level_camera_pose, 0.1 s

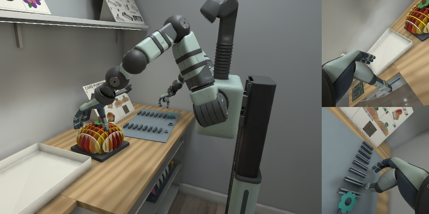R 46 518 1596, 2 100 3, -83 0 56, 46, tips 13 10 105, 20 69 106, 6 69 105, -8 33 55. L -211 309 697, 0 100 0, 96 0 -27, 81, tips 13 10 103, 18 -89 104, 3 -89 105, -11 -90 102. Base. Camera 607, 1 31 95, 100 -4 0
R512630649502600503417500556046t500500500i500500500m500500500r500500500 L447577424500600500596500473081t500500500i500500500m500500500r500500500 B500500500

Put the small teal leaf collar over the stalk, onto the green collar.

R514630648505600502436501577047t500499500
